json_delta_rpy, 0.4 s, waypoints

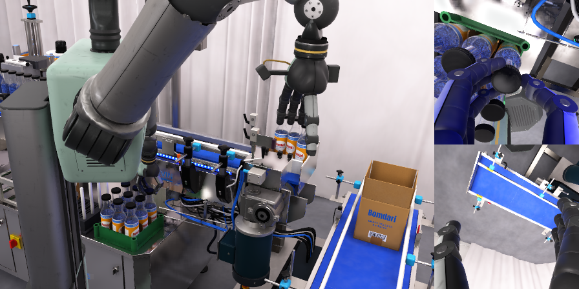R 446 -190 839, 0 0 -100, 0 100 0, 126, tips 0 -75 145, 23 74 147, 0 74 147, -23 74 147. L 90 691 200, -1 8 -100, 95 -30 -3, 34, tips 0 26 144, 23 -11 147, 0 -25 146, -23 -13 146. Base. Camera 201 -945 1146, 10 91 -40, 100 -9 4

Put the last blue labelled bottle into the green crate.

{"right": {"position": {"x": -0.4, "y": 0.0, "z": 0.3}, "rotation": {"roll": 0.1, "pitch": -0.1, "yaw": 0.0}}, "left": {"position": {"x": -0.3, "y": -0.8, "z": -2.7}, "rotation": {"roll": -0.6, "pitch": 0.3, "yaw": -0.5}, "grip": 0.16, "thumb": {"thumb_x": 0.0, "thumb_y": -22.6, "thumb_z": -8.3}, "index": {"index_x": 0.0, "index_y": 11.9, "index_z": -5.1}, "middle": {"middle_x": 0.0, "middle_y": 13.4, "middle_z": -4.1}, "ring": {"ring_x": 0.0, "ring_y": 11.3, "ring_z": -4.8}}, "base": {"forward": 0.6, "left": -0.3, "turn_left": 0.0}}
